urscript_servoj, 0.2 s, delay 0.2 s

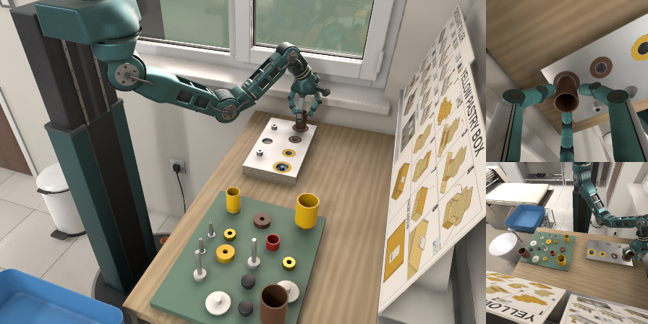R joints -51 51 77 -8 -89 -170, 459 443 104, 0 0 -100, -78 -62 0, 45, tips 0 -31 152, 27 15 152, -26 15 152. Torso joints 606. Base. Camera 793 -720 810, -35 71 -61, 90 44 -1
servoj([-0.8885, 0.8840, 1.3525, -0.1346, -1.5508, -2.9705])
rq_move(177)
set_thumb([0.000, -0.031, 0.152])
set_index([0.027, 0.015, 0.152])
set_middle([-0.026, 0.015, 0.152])
set_torso([0.606])
set_base([0.000, 0.000, 0.0000])

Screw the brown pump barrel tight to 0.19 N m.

servoj([-0.8906, 0.8835, 1.3513, -0.1366, -1.5499, -2.9679])
rq_move(186)
set_thumb([0.000, -0.028, 0.152])
set_index([0.024, 0.014, 0.152])
set_middle([-0.023, 0.014, 0.152])
set_base([0.000, 0.000, -0.0002])
